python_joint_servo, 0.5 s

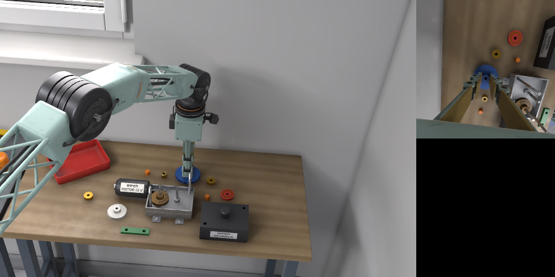R joints 30 67 50 0 63 60, 945 -520 44, 0 0 -100, -100 0 0, 24. Torso joints 143. Camera -290 -601 1237, 76 1 -65, 6 -100 5
arm.servo_j([0.517, 1.174, 0.881, 0.001, 1.092, 1.050])
arm.gripper.move(0.024)
torso.move(0.143)

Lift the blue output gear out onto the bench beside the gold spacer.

arm.servo_j([0.517, 1.178, 0.888, 0.001, 1.080, 1.050])
arm.gripper.move(0.041)
